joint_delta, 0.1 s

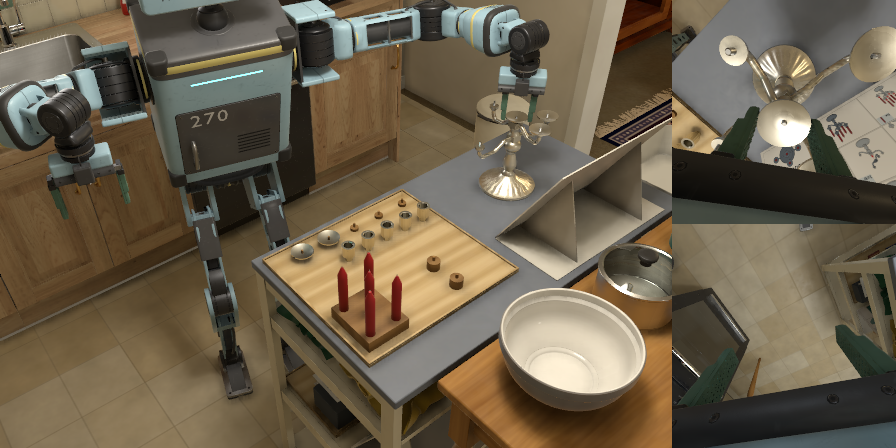R joints 135 72 -96 121 -74 101 -130, 379 -346 290, 0 0 -100, 0 100 0, 110. L joints 115 95 -86 82 88 -99 -48, 336 682 218, 0 0 -100, 57 82 0, 55. Torso joints 460. Base. Camera 1551 -259 1077, -73 26 -63, 37 93 -4

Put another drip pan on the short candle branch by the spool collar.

L495502496502502510500490 B500500500
